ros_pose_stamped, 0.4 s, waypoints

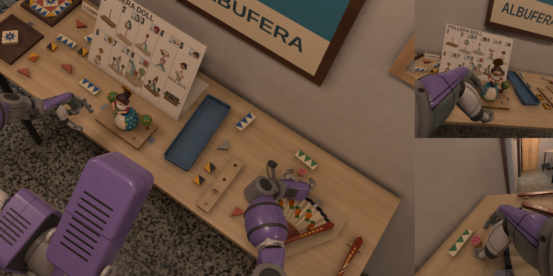R 741 -288 34, 75 13 -65, 17 -99 0, 35, tips 15 13 125, 15 82 126, 6 44 74, -10 40 66. L 439 352 152, 18 -68 -71, -97 -26 0, 35, tips 15 -12 124, 15 -81 125, 6 -44 74, -10 -40 66. Base. Camera 65 -292 1383, 40 22 -89, 58 -81 6
right_pose: {position: {x: 0.7413, y: -0.2876, z: 0.0340}, orientation: {x: -0.904, y: -0.076, z: -0.419, w: 0.036}}
right_gripper: {position: 0.0349}
right_thumb: {thumb_x: 0.0150, thumb_y: 0.0127, thumb_z: 0.1246}
right_index: {index_x: 0.0150, index_y: 0.0816, index_z: 0.1257}
right_middle: {middle_x: 0.0058, middle_y: 0.0437, middle_z: 0.0742}
right_ring: {ring_x: -0.0099, ring_y: 0.0401, ring_z: 0.0659}
left_pose: {position: {x: 0.4387, y: 0.3521, z: 0.1518}, orientation: {x: 0.733, y: -0.564, z: 0.303, w: 0.232}}
left_gripper: {position: 0.0349}
left_thumb: {thumb_x: 0.0150, thumb_y: -0.0124, thumb_z: 0.1245}
left_index: {index_x: 0.0148, index_y: -0.0809, index_z: 0.1255}
left_middle: {middle_x: 0.0061, middle_y: -0.0437, middle_z: 0.0742}
left_ring: {ring_x: -0.0097, ring_y: -0.0400, ring_z: 0.0661}
base: {forward: 0.0000, left: 0.0000, turn_left: 0.000}

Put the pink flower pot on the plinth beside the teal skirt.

right_pose: {position: {x: 0.7589, y: -0.2848, z: 0.0200}, orientation: {x: -0.904, y: -0.076, z: -0.420, w: 0.036}}
right_gripper: {position: 0.0265}
right_thumb: {thumb_x: 0.0149, thumb_y: 0.0180, thumb_z: 0.1246}
right_index: {index_x: 0.0150, index_y: 0.0736, index_z: 0.1258}
right_middle: {middle_x: 0.0062, middle_y: 0.0437, middle_z: 0.0736}
right_ring: {ring_x: -0.0099, ring_y: 0.0402, ring_z: 0.0661}
left_pose: {position: {x: 0.4382, y: 0.3525, z: 0.1526}, orientation: {x: 0.733, y: -0.564, z: 0.303, w: 0.233}}
left_gripper: {position: 0.0359}
left_thumb: {thumb_x: 0.0149, thumb_y: -0.0127, thumb_z: 0.1244}
left_index: {index_x: 0.0149, index_y: -0.0808, index_z: 0.1255}
left_middle: {middle_x: 0.0065, middle_y: -0.0439, middle_z: 0.0741}
left_ring: {ring_x: -0.0097, ring_y: -0.0399, ring_z: 0.0655}
base: {forward: 0.0001, left: 0.0001, turn_left: 0.000}
